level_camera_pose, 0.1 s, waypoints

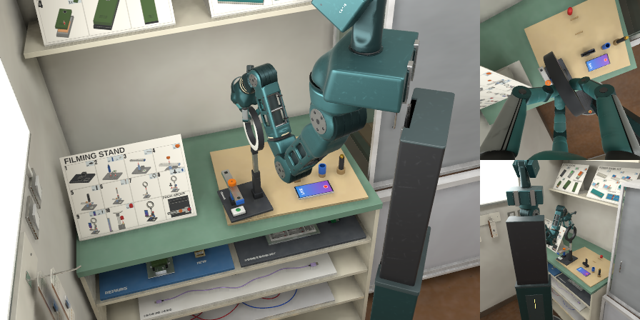R -41 987 1421, 1 95 31, 77 19 -61, 12, tips 0 -8 147, 22 13 153, -7 4 145. Base. Camera 1375, -4 64 77, 100 7 0
R490747605501595531577519439012t500500500i500500500m500500500 B500500500

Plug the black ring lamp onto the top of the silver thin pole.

R490748605501595530577518439000t500510495i470483482m513493492
